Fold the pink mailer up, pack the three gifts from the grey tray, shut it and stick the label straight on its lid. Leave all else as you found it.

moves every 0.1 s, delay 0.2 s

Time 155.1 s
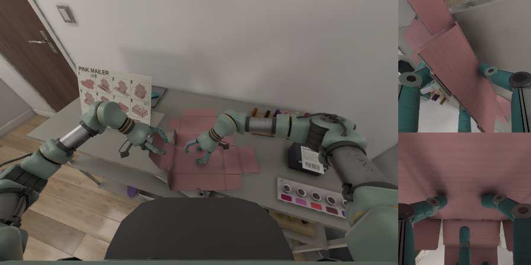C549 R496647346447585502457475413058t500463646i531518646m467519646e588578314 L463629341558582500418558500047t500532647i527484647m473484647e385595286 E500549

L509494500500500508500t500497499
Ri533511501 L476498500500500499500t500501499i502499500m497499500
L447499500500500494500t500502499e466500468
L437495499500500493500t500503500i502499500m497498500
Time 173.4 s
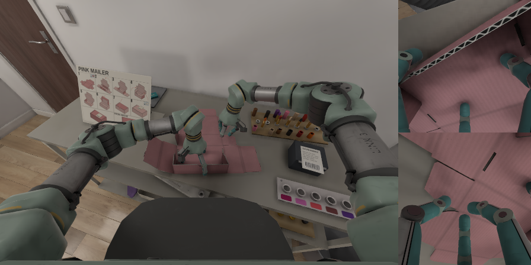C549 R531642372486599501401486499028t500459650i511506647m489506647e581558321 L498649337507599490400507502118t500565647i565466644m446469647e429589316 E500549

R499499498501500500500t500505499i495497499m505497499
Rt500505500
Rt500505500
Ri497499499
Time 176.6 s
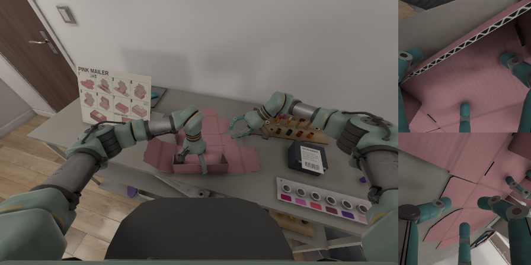C549 R546641370435576500424435499045t500470647i526515647m474515647e604573307 L498649337507599490400507502118t500565647i565466645m446470647e429589316 E500549

R506518500500500508500
R497518500
R487512500
R481506499
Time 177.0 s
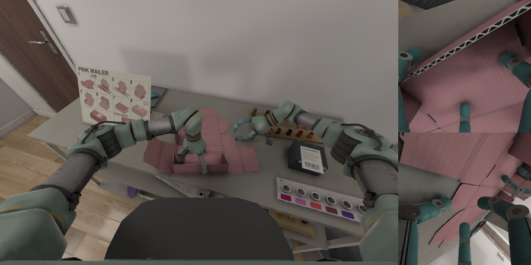C549 R549645369423564500436423499045t500470647i526515647m474515647e604581305 L498649337507599490400507502118t500565647i565466645m446470647e429589316 E500549

R483503499t500496501
R489503499t500494502
Rt500493502
Rt500493503
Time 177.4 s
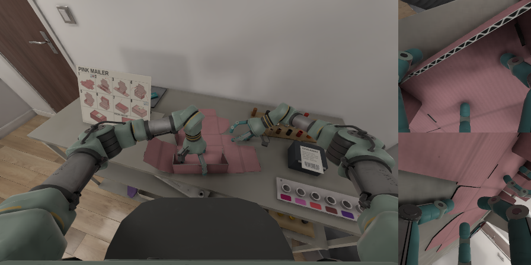C549 R545647370423564500436423499042t500474645i526515647m474515647e601583305 L498649337507599490400507502118t500565647i565466645m446470647e429589317 E500549

Rt500492503
R495502499t500491503
R495500501t500491503
R495497502499499500500t500490503
R495494502
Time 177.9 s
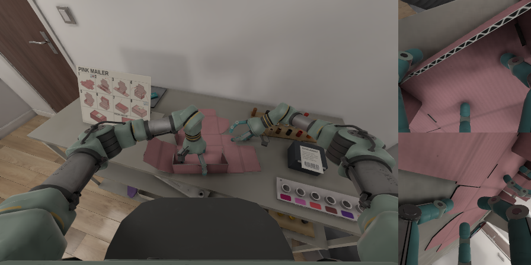C549 R545646370423564500436423499042t500473646i526515647m474515647e601583306 L498649337507599490400507502118t500565647i565466645m446470647e429589317 E500549

R495491501t500492502
R495486500
R495483500
R496486500t500502499
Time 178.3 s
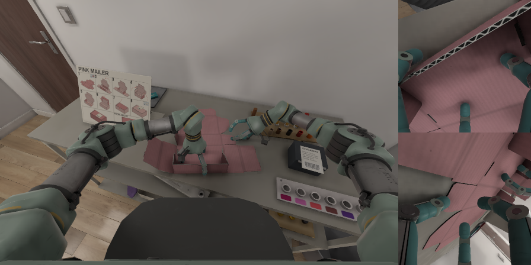C549 R544644370424564499436424499047t500466648i526515647m474515647e601582306 L498649337507599490400507502117t500565647i565466645m446470647e429589316 E500549

R498492499t500506499
Rt500506499
Rt500504499
hold
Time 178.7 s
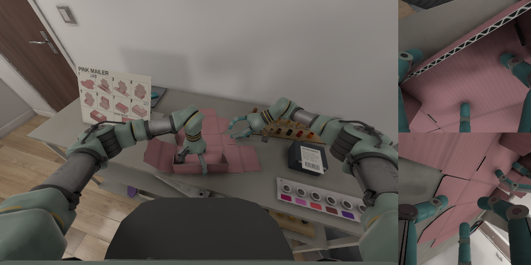C549 R543640370423564499436423499048t500464648i526515647m474515647e603580306 L498649337507599490400507502117t500565647i565466645m446470647e429589316 E500549

R502501500
R510504500
R517509501
R517513501
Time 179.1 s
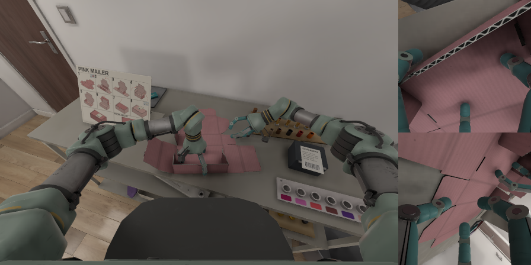C549 R544640370423564499436423499045t500469647i526515647m474515647e603579305 L498649337507599490400507502117t500565647i565466645m446470647e429589316 E500549

R510515500
R502512499
R496507500
R487502500
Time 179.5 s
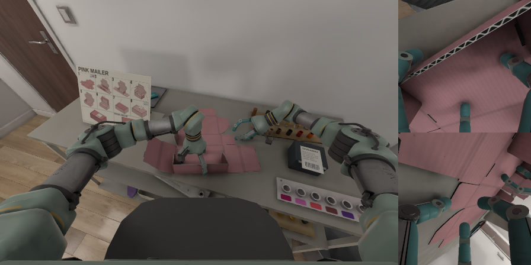C549 R549645370423564499436423499045t500469647i526515647m474515647e602581305 L498649337507599490400507501118t500565647i565466645m446470647e429589316 E500549

R482501500
R484500499
R491500500
hold
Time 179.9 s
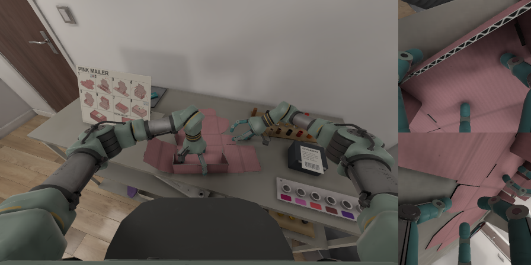C549 R545646370423564499436423499044t500470646i526515647m474515647e601583306 L498649337507599490400507502118t500565647i565466645m446470647e429589316 E500549

hold
Rt500499501
hold
R496497499t500498501
R496493499
R495486499
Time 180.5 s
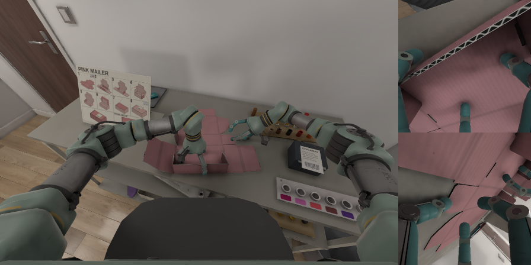C549 R545646370424565499435424499044t500470646i526515647m474515647e601582306 L498649337507599490400507501118t500565647i565466645m446470647e429589316 E500549

R495482500
R495484500t500502500
Rt500503499
Rt500504499
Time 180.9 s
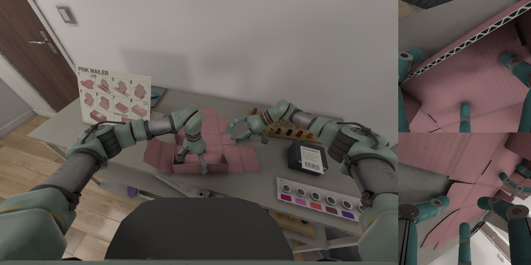C549 R544642370424565499435424499047t500466648i526515647m474515647e602581306 L498649337507599490400507501117t500565647i565466645m446470647e429589316 E500549

Rt500505499
Rt500505499
R496496500t500505499
R490487500t500505499
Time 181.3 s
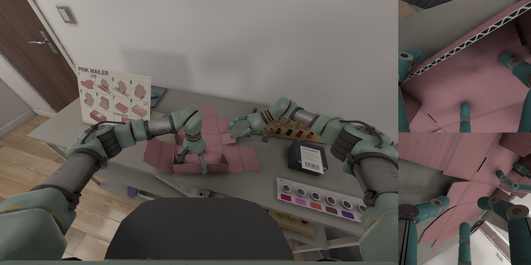C549 R544640370424565499435424499047t500467647i526515647m474515647e603579306 L498649337507599490400507501117t500565647i565466645m446470647e429589316 E500549

R483477499t500505499
R471471499t500506499
R461473498t500505499
R452483498499500498500t500503499
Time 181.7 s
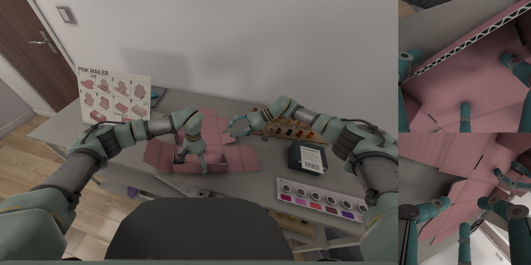C549 R542637370424565500435424499045t500468647i526515647m474515647e604578306 L498649337507599490400507501117t500565647i564466645m446470647e428589316 E500549

R448496498499500496500t500498500
R451511499499500496500t500495501
R458524499500500497500t500493503
R467538502500500497500t500490504
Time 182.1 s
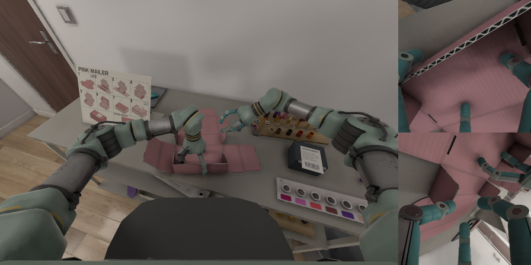C549 R529630370425566499434425499039t500477644i526515647m474515647e601574309 L498649337507599490400507501117t500565647i564466645m446470647e429589316 E500549

R475545504500500496500t500487505
R482533505500500497500t500492502
R492516503500500497500t500496501i499500500m501499500
R503494502500501491500t500497501
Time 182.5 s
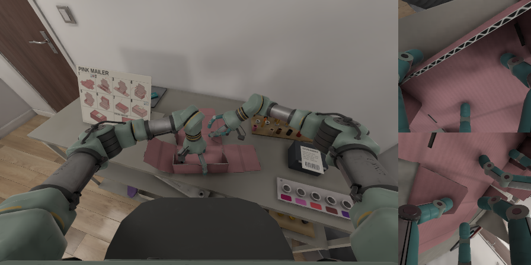C549 R516640370428569499431428499044t500470647i526515647m474515647e591579312 L498649337507599490400507501117t500565647i564465645m446470647e429589316 E500549

R510483502500500484500t500500502i496498500m504498500
R519478503501500477500t500503500i493496498m506497498
R524483503501500473500t500515495i483490493m517490493
R529493503500500471500t500525489i472484484m528484484
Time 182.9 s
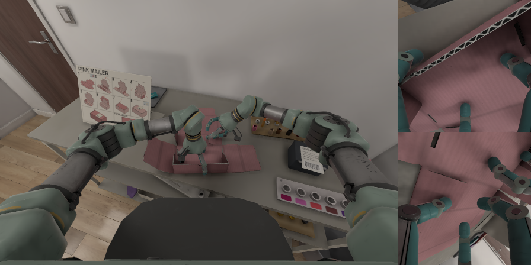C549 R515643371432574499426432500043t500470647i526515647m474515647e589577315 L498649337507599490400507501117t500565647i564465645m446470647e429589316 E500549

R529500503500500471500t500531482i465480473m535480473
R524504502500500471500t500524486i473483478m527484478e475471512
R514505502500500474500t500518490i482488486m518488487e468474512
R506505501500500481500t500516492i483491489m516491490e472485510
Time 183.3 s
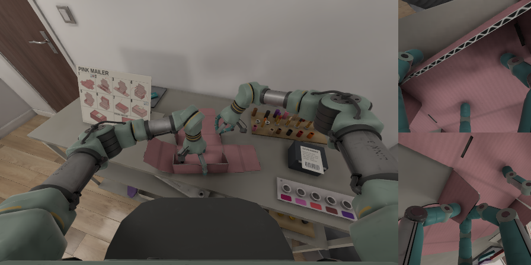C549 R526639372462593499407462499002t500487641i506504639m494505638e587562318 L498649337507599490400507501117t500565647i564465645m446470647e429589316 E500549

R501505501t500518490i482491488m517491489
R498505501t500520488i479489486m519490487
R496505501t500523486i477488483m522488484
R495504500t500524485i475487481m523487482
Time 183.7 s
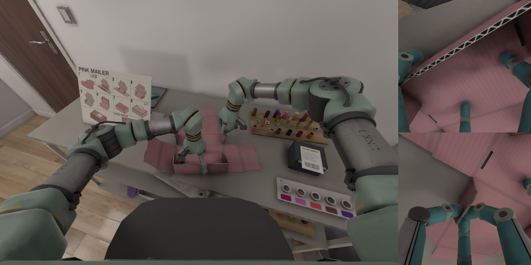C549 R531640373486599500401486500000t500488643i505502638m495502638e579555322 L498649337507599490400507501117t500565647i564465645m445470647e430589317 E500549

R496504499t500525484i474486479m525486480
Rt500526483i473485477m526485479
R499505499
R499505499500499501500t500525482m526485477
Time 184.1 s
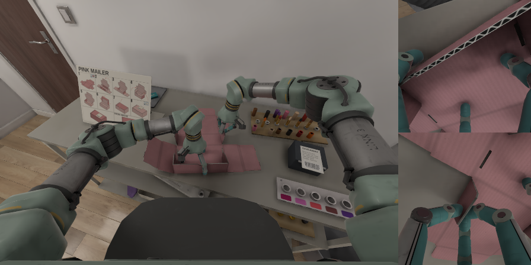C549 R530639373486599500401486500000t500489643i505503640m495503640e578555322 L498649338507599490400507501117t500565647i564465645m445470647e429589317 E500549

Ri473484475
hold
R499505498
R499501495500499500500m526484476
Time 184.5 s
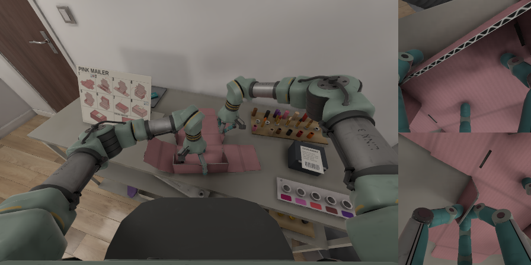C549 R530639373486599500401486499000t500490643i505503641m496503641e578555322 L498649337507599490400507501117t500565647i564465645m445470647e429589317 E500549

R498497490501498500500
R498494482503498500500
R499492474505499501500
R500495467506500501500
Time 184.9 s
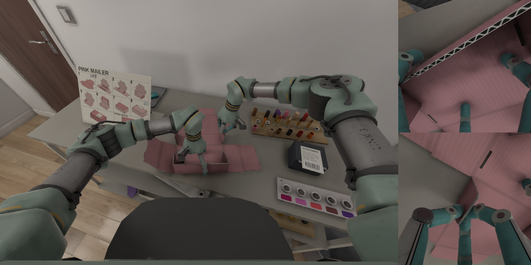C549 R530639372487599501401487498000t500490643i505503641m495503641e579554321 L498649337507599490400507501117t500565647i564465645m445470647e429589316 E500549

R499498462506500501500
R499505460506500501500
R499511459506500501500
R500517462506500501500i472484474
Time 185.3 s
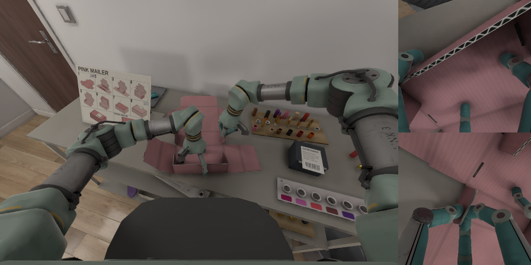C550 R530636364486599510401487496000t500490643i505503641m496503641e588549318 L498649337507599490400507501117t500565647i564465645m446470647e429589316 E500549

R499522465505500501500t500524483
R499523472503500501500e510519496
R499520481501500500500t500523484e507521497 Le500510495
R499507498497500500500i472483473e501511500
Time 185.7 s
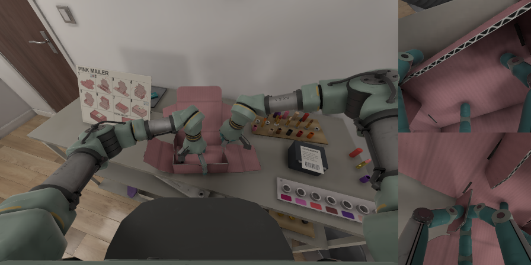C549 R530638353486597520401487495000t500491642i505504642m496504641e595548316 L498649337506599490400507501117t500565647i564465645m445470647e429589317 E500549

R499494513492500500500
R499489525489500500500
R498487532490500500500
R497493524492499500500
